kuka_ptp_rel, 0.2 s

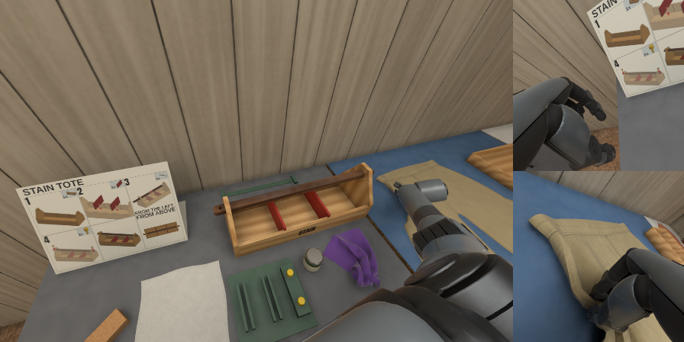R joints 8 52 5 30 29 -28 39, 341 -844 19, 1 -8 -100, 38 -92 8, 1, tips 16 34 124, 24 51 125, 6 50 126, -13 40 64. L joints -27 59 13 130 37 -65 41, 443 446 217, 0 -1 -100, -96 -28 0, 21, tips 17 -21 124, 26 -72 125, 6 -44 75, -13 -40 67. Torso joints 762. Base. Head -25 44. Camera 124 -34 721, 65 -31 -69, -42 -91 0

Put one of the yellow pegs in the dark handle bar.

R: PTP_REL {A1 -0.22, A2 0.00, A3 0.11, A4 0.37, A5 -0.15, A6 -0.17, A7 0.19}
R: GRIP(0.0)
R: SET_ring({ring_x 0.0, ring_y 0.1, ring_z -2.7})
L: GRIP(20.1)
